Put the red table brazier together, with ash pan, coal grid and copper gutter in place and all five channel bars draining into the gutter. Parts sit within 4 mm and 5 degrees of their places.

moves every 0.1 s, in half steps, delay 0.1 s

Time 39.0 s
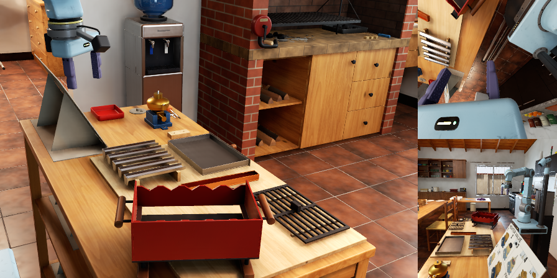C523 R437565470506600501461504408072e396508397

hold
B500502500
B500508500
B500517500
B500526500
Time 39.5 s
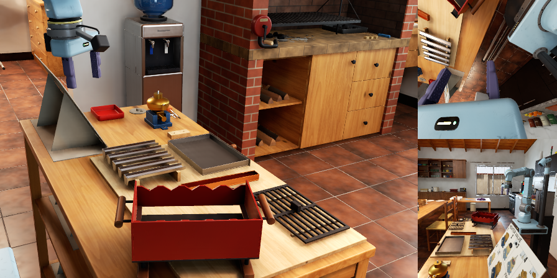C523 R435565473505600502461504408072e394508400

B500533500
B500541500
B500547500
B500552500
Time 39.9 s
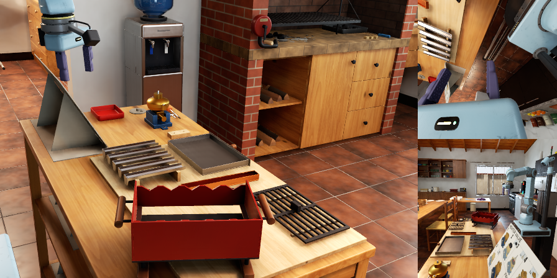C523 R427565488505600502461504408072e386508415

B500557500
B500562500
B500564500
B499566500
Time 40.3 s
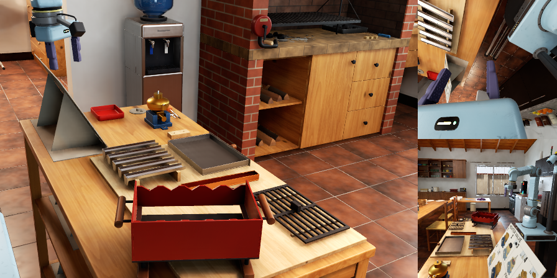C523 R414565512505600502461504408072e373508439

B499567500
B500567500
B500566500
B500563500
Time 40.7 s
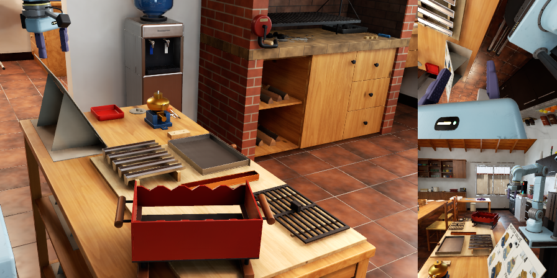C523 R399565538505600501461503408072e358508465

B500559500
B500556500
B500552500
B500545500
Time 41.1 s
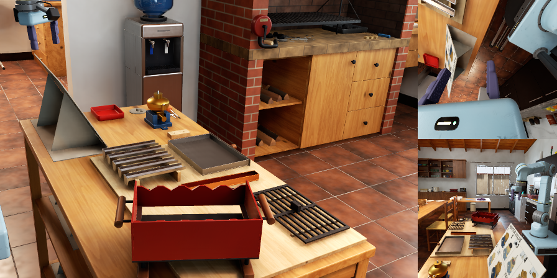C523 R387565560506600501461503408072e346508487

B500538500
B500530500
B500523500
B500515500
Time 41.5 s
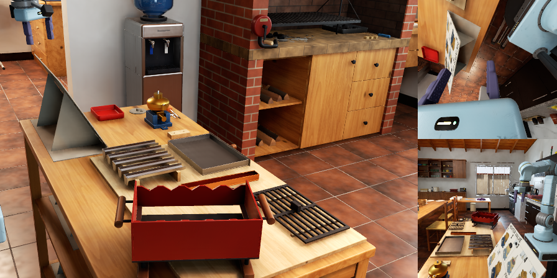C523 R380565572506600501461503408072e339508499

B500507500
hold
hold
R508502501497498492460
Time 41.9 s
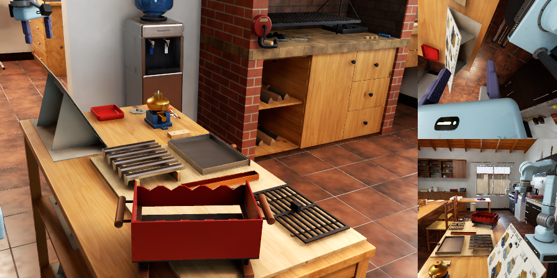C523 R379565573505600502461504408072e338508501

R517508504494496485460
R529512507493494477460
R539516510493490471460
R548520513492486467470
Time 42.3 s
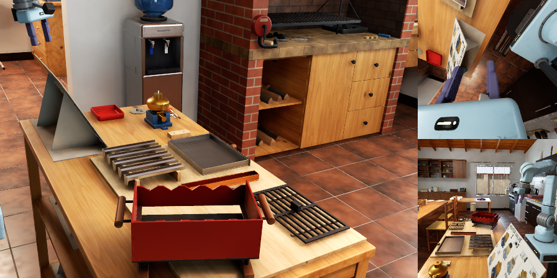C523 R385568575522598497467505406032e339508503

R552524514494484466500
R556526516496484468500
R560530515499482470500
R568536519501478470500
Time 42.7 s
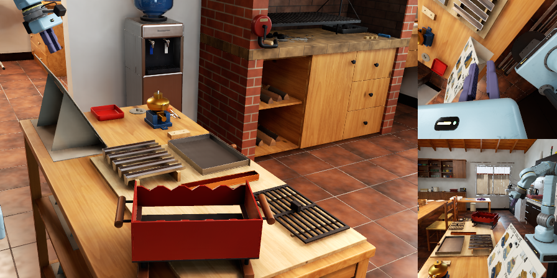C523 R397574578545589499481508402016e342509507

R573538520505474471500
R575542522507472475500
R577546524508472479500
R583552527508470481500
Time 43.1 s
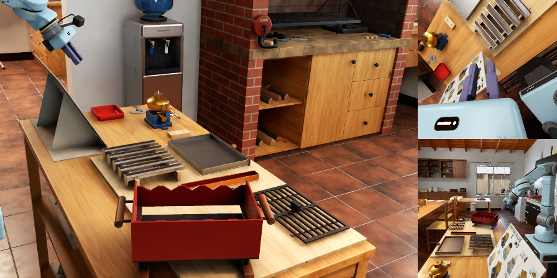C523 R414583584560579513503514401016e347509512

R585554527508468485500
R585556527511468489500
R581556527511470493500
R557542520508478495500
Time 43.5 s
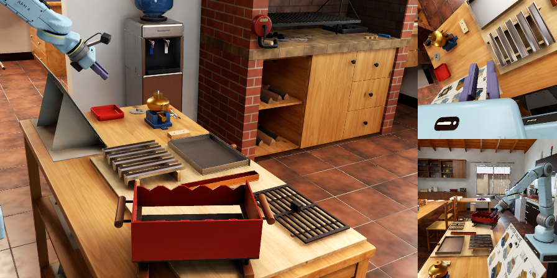C523 R432595590561572532527520406016e359512521

R536524512504486498500
R527516509504490500500
R529518509504492500500
R525518509502492500500
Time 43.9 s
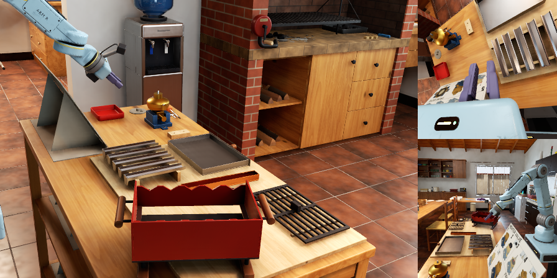C523 R439600593559571540535522409016e364514526

R523518510502490500500
R531522511502490500500
R536526514502488500500e560518495
R538530516502488500500e573522484
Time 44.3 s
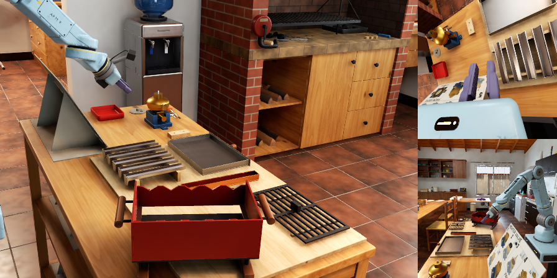C523 R445606595555571545542523412016e373517528

R540528516504488502500e574524482
R549536521502484504500
R562550529502480504500
R572560536500480504500
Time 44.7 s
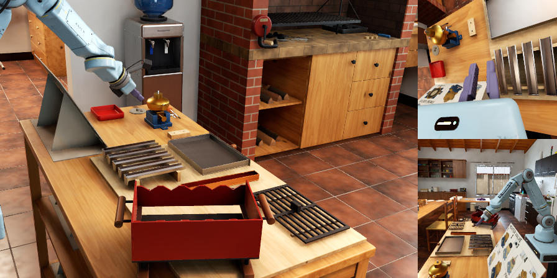C523 R456614600548571552552525418016e392525526

R574562536499482506500
R569562541495484507500
R571564542491488507500
R568564547489492507500
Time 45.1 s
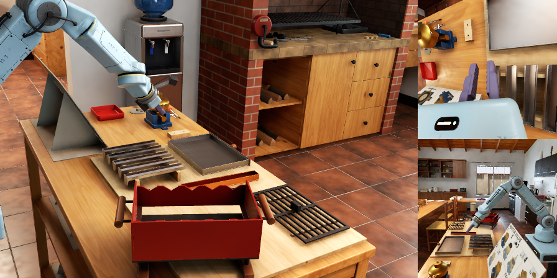C523 R473628609538575554559525424016e405540538

R564564549485496506500
R560564552478502502500
R553558557476508501500
R542548554474514499500
